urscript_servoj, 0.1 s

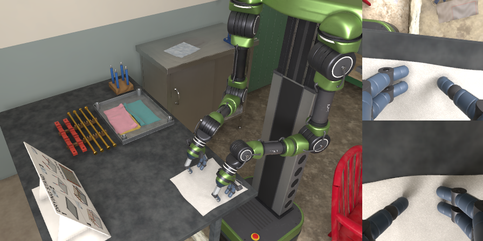R joints -27 -8 108 -19 -65 -149, 445 -71 821, 0 0 -100, -100 2 0, 37, tips 0 -28 146, 12 27 147, -12 27 147. L joints -17 -11 111 -12 -62 -161, 446 129 821, 0 0 -100, 100 0 0, 37, tips 0 28 145, 12 -27 147, -12 -27 146. Torso joints 654. Base. Camera 1114 767 1918, -46 -65 -61, -82 58 0
servoj([-0.4743, -0.1348, 1.8893, -0.3387, -1.1406, -2.6055]) # right
rq_move(180) # right
set_thumb([0.000, -0.028, 0.146]) # right
set_index([0.012, 0.027, 0.147]) # right
set_middle([-0.012, 0.027, 0.147]) # right
servoj([-0.3030, -0.1955, 1.9454, -0.2168, -1.0833, -2.8083]) # left
rq_move(179) # left
set_thumb([0.000, 0.028, 0.145]) # left
set_index([0.012, -0.027, 0.147]) # left
set_middle([-0.012, -0.027, 0.146]) # left
set_torso([0.654])
set_base([0.000, 0.000, 0.0000])

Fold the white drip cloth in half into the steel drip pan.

servoj([-0.4726, -0.1371, 1.8780, -0.3398, -1.1256, -2.6024]) # right
set_index([0.012, 0.026, 0.147]) # right
servoj([-0.3045, -0.1961, 1.9325, -0.2190, -1.0698, -2.8031]) # left
set_index([0.012, -0.026, 0.147]) # left
